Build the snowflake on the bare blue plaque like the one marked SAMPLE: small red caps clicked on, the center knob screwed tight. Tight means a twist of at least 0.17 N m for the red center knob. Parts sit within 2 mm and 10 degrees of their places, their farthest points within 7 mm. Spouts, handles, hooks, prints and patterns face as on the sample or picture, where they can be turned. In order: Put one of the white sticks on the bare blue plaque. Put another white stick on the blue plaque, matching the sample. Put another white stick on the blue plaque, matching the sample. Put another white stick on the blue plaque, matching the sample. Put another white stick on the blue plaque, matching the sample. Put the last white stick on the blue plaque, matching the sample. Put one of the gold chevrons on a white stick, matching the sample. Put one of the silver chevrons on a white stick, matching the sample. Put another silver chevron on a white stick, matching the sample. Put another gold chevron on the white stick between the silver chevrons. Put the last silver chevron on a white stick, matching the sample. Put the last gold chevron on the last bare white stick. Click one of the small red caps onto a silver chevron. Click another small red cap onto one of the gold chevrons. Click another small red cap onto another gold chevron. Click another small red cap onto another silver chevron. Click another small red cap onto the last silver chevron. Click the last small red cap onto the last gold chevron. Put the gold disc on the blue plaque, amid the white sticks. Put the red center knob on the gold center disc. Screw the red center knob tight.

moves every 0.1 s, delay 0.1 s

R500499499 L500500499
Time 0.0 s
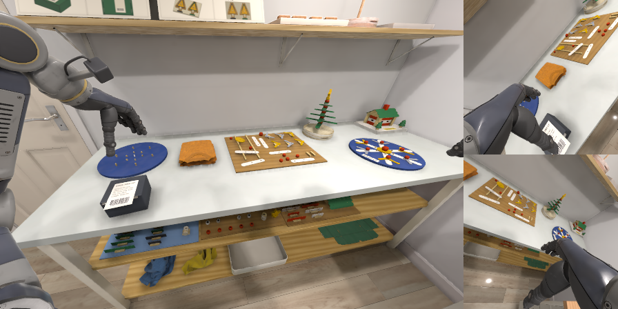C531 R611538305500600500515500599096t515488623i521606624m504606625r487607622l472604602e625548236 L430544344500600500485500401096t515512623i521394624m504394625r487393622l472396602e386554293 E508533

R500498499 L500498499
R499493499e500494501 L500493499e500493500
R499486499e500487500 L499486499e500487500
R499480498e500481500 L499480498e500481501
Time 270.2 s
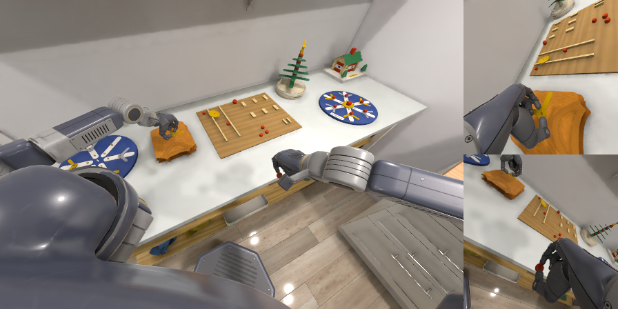C552 R537611316500600500466500594005t518532607i518560608m506546563r490543556l478542551e619552260 L427623377500600499465500406009t518471607i518438608m506456567r490458560l478459555e380562284 E520553

L448497509t500497498m500500499r500500499l501500499e499508493
L447498504e499508493
L446498501e499507494
L446499499e500507495
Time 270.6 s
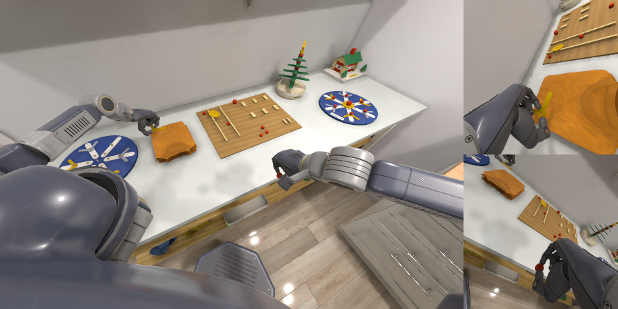C552 R537611316500600500466500594005t518532607i518560608m506546563r490543556l478542551e619552260 L404622381500600499465499406009t518471607i518437608m506456567r490458559l479459554e380565281 E520553

L447501498501499501500t500498498e501509499
L448507496501498501500e502511499
L449513493500496500500m500499500e502510502
L451518490500495500500e502511502
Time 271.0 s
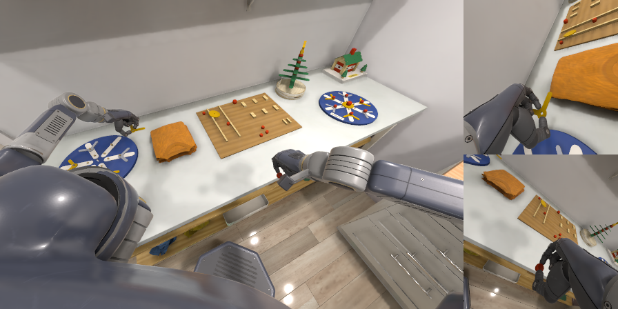C552 R538611316500600500466500594005t518532607i518560608m506546563r490543556l478542551e619552260 L380625380500600500467500406009t518471607i518437608m506456567r490458559l479459554e380570280 E520553

L452521489500495501500e503512504
L457520489500495501500e503511508
L463517490500495501500m500500501e503507509
L473512493500496501500r499500501l500500501
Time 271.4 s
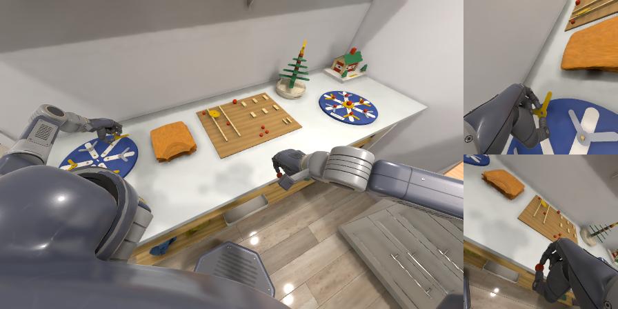C552 R538611316500600500466500594005t518532607i518560608m506546563r490543556l478542551e619552260 L360633376500600500474500403009t518471607i518437608m506456567r490458559l479459554e382574282 E520553

L484507496
L493503497500499500500
L498500498
hold
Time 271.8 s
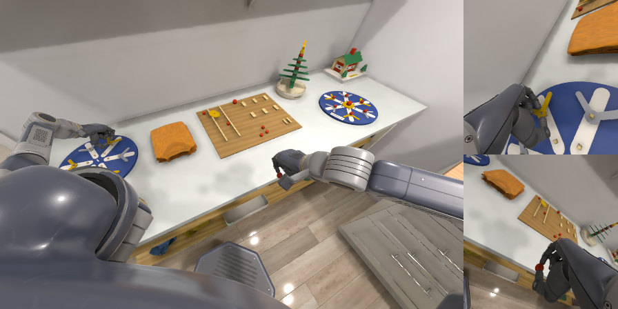C552 R538611316500600500466500594005t518532607i518560608m506546563r490543556l478542551e619552260 L354637375500600500477500403009t518471607i518437608m506456567r490459560l478459555e383575284 E520553

hold
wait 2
L501499499
L501500499501501500500
L501502499
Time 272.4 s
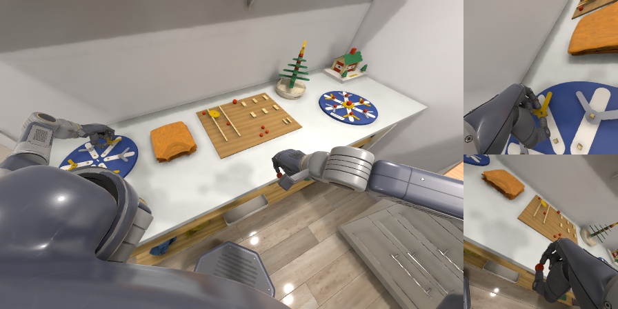C552 R538611316500600500466500594005t518532607i518560608m506546563r490543556l478542551e619552260 L354637375500600500476500403009t518471607i518437608m506456567r490459560l478459555e383575284 E520553

L502503500501501500500
L502504500
L501505499
L500506499
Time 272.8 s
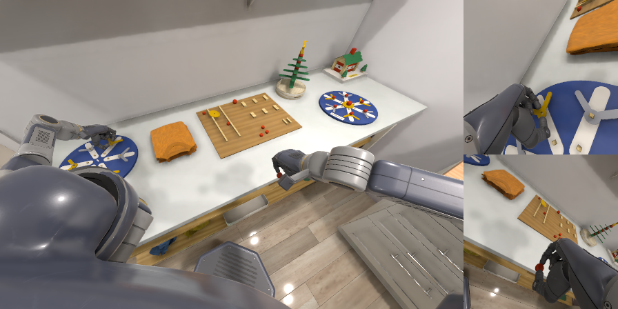C552 R538611316500600500466500594005t518532607i518560608m506546563r490543556l478542551e619552260 L354639375500600501476501403009t518471607i518437608m506456567r490459560l478459555e383577285 E520553

L500506499
L500504499
L501502499
Lt499499499
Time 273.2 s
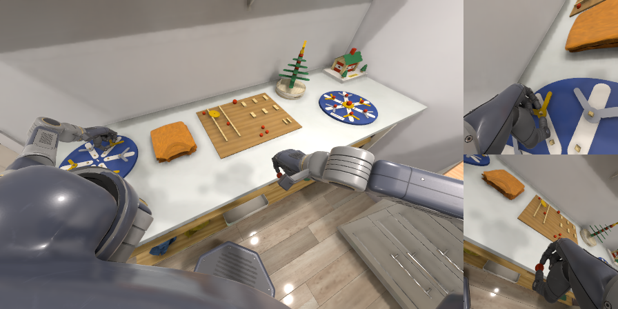C552 R538611316500600500466500594005t518532607i518560608m506546563r490543556l478542551e619552260 L354641376500600501476501403009t519471607i518437608m506456567r490459560l478459555e384578286 E520553

hold
hold
Li500502499
Lt501500500i500499500
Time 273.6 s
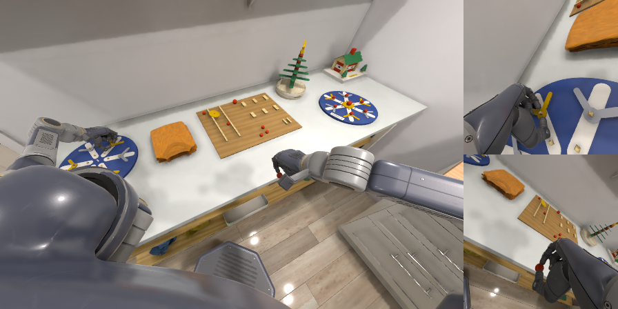C552 R538611316500600500466500594005t518532607i518560608m506546563r490543556l478542551e619552260 L354641376500600501476501403009t518471607i518438608m506456567r490459560l478459555e384578285 E520553

Lt501501500i500498500
Lt500503500i500497500
Lt499505500i499494500m500500501r500500501
Lt498510500i498489500m500501503r500500502l500500502
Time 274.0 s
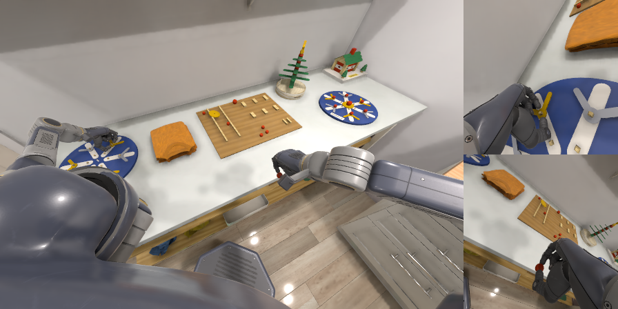C552 R538611316500600500466500594005t518532607i518560608m506546563r490543556l478542551e619552260 L354641376500600501476501403014t518474607i517434608m506456568r490459561l478459555e384578285 E520553

Lm500501505
Lt499504499m500500505r500500502
L500499498t499502499i500499499m500500503r500500502l500500502
Lr500500502
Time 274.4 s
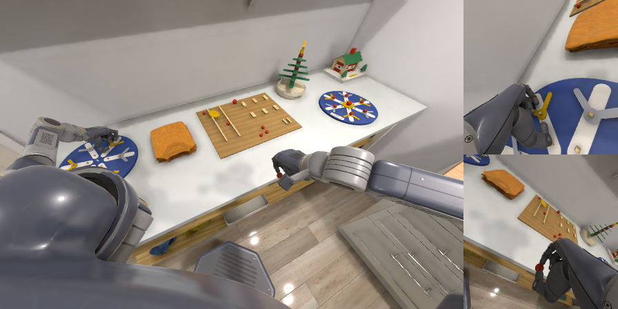C552 R538611316500600500466500594005t518532607i518560608m506546563r490543556l478542551e619552260 L354641376500600501476501403025t516480606i516425608m506456573r490459563l478459557e384578285 E520553

Lt500502500m500500501r500500502
Lt500501500l501501501
L501498499r500501501
L501496499
L501492499t500499500r500501501l500501501
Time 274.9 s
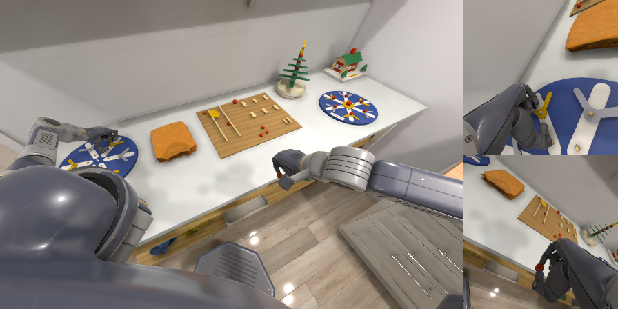C552 R538611316500600500466500594005t518532607i518560608m506546563r490543556l478542551e619552260 L354641376500600501476501403026t516482606i516425607m506456574r490459565l479460559e384578285 E520553

L501489499
L503485500
L507482503
L516481508500499500500
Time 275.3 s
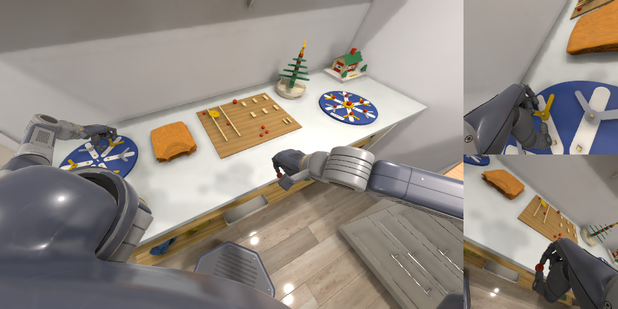C552 R538611316500600500466500594005t518532607i518560608m506546563r490543556l478542551e619552260 L355636376500600501476501403025t516481606i516425607m506456574r490460566l478461560e383575284 E520553

L526481513500498500500e496486499
L535482519500497500500e497485503
L541485522500496500500
L544489524500496500500
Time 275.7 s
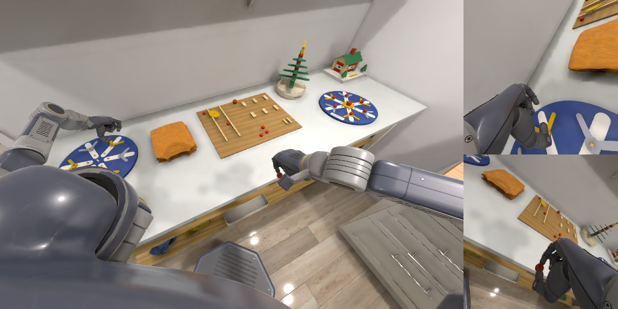C552 R538611316500600500466500594005t518532607i518560608m506546563r490543556l478542551e619552260 L367629383500600501479500402025t516481606i516425607m506456574r490460566l478461560e381570285 E520553

L544494524500496500500
L543496523500496500500
L543498523500496500500e506489520
L543499523501496500500e508490525
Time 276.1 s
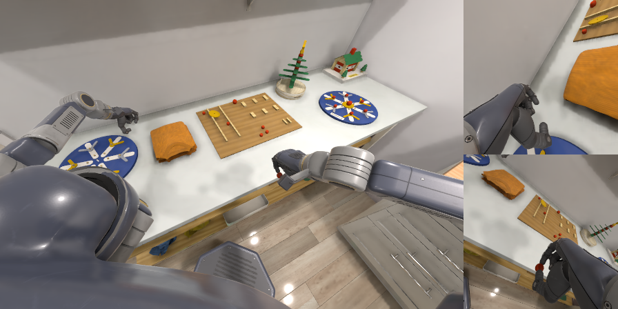C552 R538611316500600500466500594005t518532607i518560608m506546563r490543556l478542551e619552260 L386627393500600500485500401025t516481606i516425607m506456574r490460566l478461560e383566292 E520553

L543499523501496500500e510490525
L543499523500496500500
L543499523500496500500
L543498523500495500500
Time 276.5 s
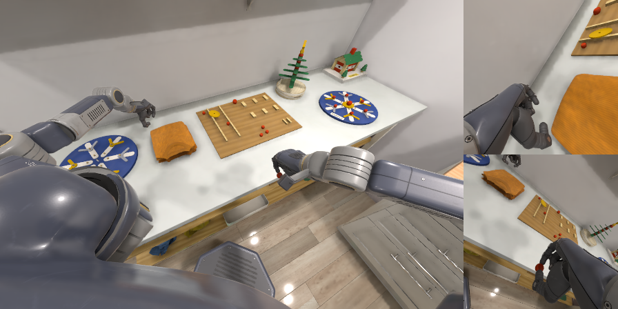C552 R537611316500600500466500594005t518532607i518560608m506546563r490543556l478542551e619552260 L404627404500600500491500400025t516481606i516425607m506456574r490460566l478461560e389562304 E520553

L543498523500495500500
L543498523501496500500e524493532
L542499523501496500500e527495532
L543499523500496500500e531498532
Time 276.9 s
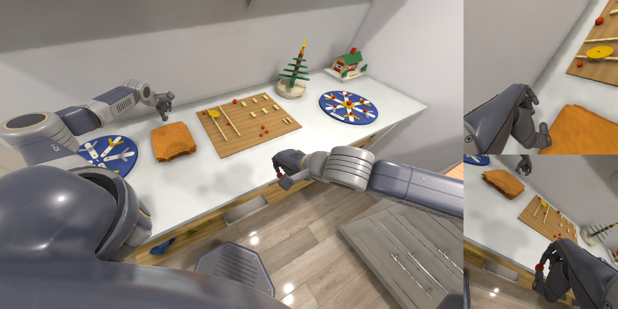C552 R537611316500600500466500594005t518532607i518560608m506546563r490543556l478542551e619552260 L423627415500600500497500400025t516481606i516425607m506456574r490460566l478461560e399560317 E520553

L543500523500496500500e534499530
L543502523501496500500
L543508523501496500500
L542513522500496500500
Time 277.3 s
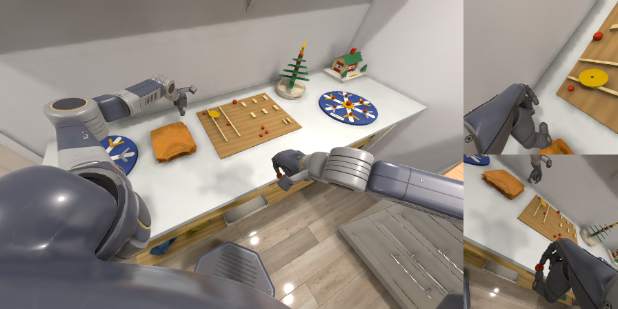C552 R537612316500600500466500594005t518532607i518560608m506546563r490543556l478542551e619552260 L441629425500600500504500400025t516481606i516425607m506456574r490460566l478461560e414562329 E520553

L537513520500497500500
L529512514500497500500
L519508509
R500499498 L510503504501499500500
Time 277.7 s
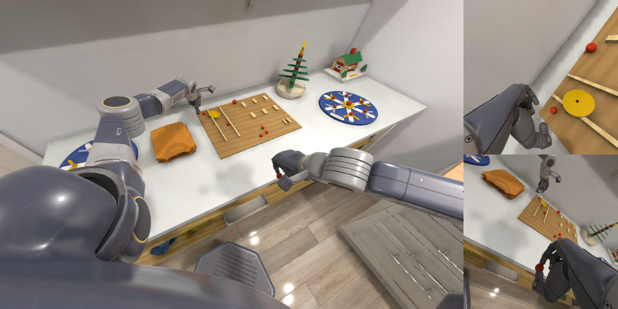C552 R537612316500600500466500594005t518532607i518560608m506546563r490543556l478542551e618552260 L456634433500600499508499400025t516481606i516425607m506456574r490460566l478461560e430566335 E520553

L503500501
hold
hold
hold
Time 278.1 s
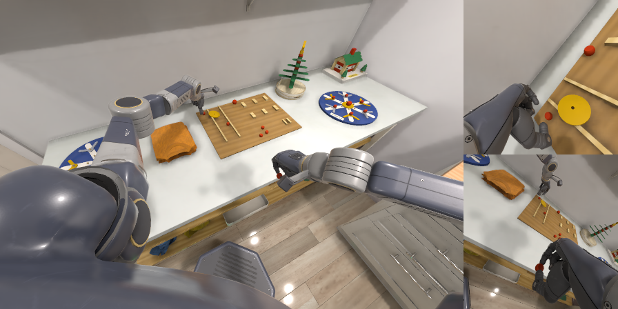C552 R537611316500600500466500594005t518532607i518560608m506546563r490543556l478542551e619552260 L457635435500600500509500400025t516481606i516425607m506456574r490460566l478461560e432567336 E520553

L501500498t501496500i501505500
L501502498
L500504498
L500506498
L500508498
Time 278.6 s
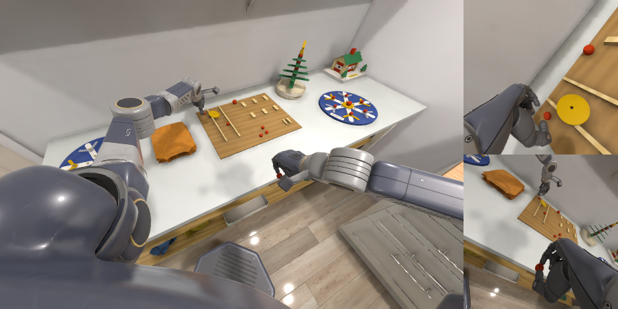C552 R537612316500600500466500594005t518532607i518560608m506546563r490543556l478542551e619552260 L457637434500600500509500400019t517477606i517430607m506456574r490460566l478461560e432568336 E520553

L500508499t500502500
L500508499i500502500m500500499r500500499l501500499
L501508498t500501500i500500501m499500500r501500500l501500500
L500506498i500501500m499500500r501500500
